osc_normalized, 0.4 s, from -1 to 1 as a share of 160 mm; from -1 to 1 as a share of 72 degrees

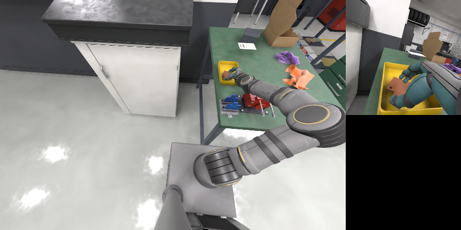R 613 -129 47, 50 37 -78, 82 -49 29, 41, tips 13 12 104, 20 66 106, 5 66 105. Base. Camera 5 164 563, 48 5 -87, 10 -100 0

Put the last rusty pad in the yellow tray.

[-0.200, -0.127, 0.295, -0.214, -0.116, 0.020, 0.52, -0.003, 0.060, 0.000, 0.000, -0.055, 0.000, 0.000, -0.055, 0.000, 0.000, 0.000, 0.000]
